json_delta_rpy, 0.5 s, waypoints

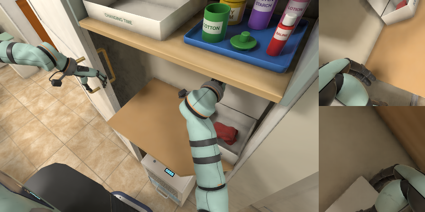R 619 -326 1114, 74 -20 -64, 62 -18 76, 54, tips 13 7 105, 18 73 105, 3 74 105. L 463 138 1034, 0 0 -100, -76 65 0, 42, tips 12 -12 105, 17 -67 105, 3 -67 105. Base. Camera 153 -346 1511, 53 33 -78, 44 -89 -9

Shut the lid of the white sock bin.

{"right": {"position": {"x": -25.3, "y": 4.5, "z": -1.7}, "grip": 0.63, "thumb": {"thumb_x": -0.3, "thumb_y": 0.5, "thumb_z": 0.0}, "index": {"index_x": 0.0, "index_y": -4.0, "index_z": 0.0}, "middle": {"middle_x": 0.0, "middle_y": -3.6, "middle_z": -0.5}}, "left": {"position": {"x": -0.2, "y": 0.0, "z": 0.1}, "thumb": {"thumb_x": -0.1, "thumb_y": 0.2, "thumb_z": -0.5}, "middle": {"middle_x": 0.0, "middle_y": -0.1, "middle_z": 0.0}}, "base": {"forward": -0.1, "left": 0.0, "turn_left": 0.0}}
